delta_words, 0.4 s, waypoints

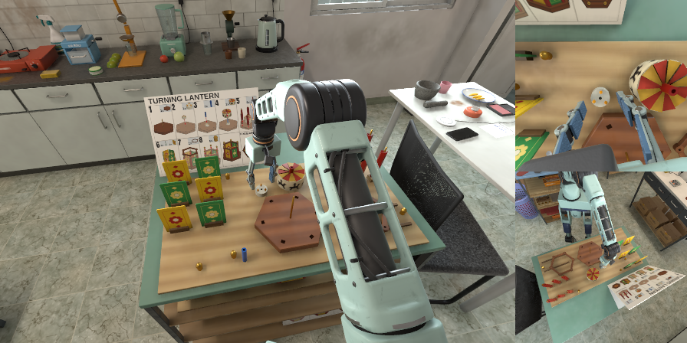R 16 648 602, -1 100 0, 90 1 43, 66. Base. Camera 721, 0 71 71, 100 0 0

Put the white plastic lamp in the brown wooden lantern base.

R left 3 down 36 near 2 tipright 1
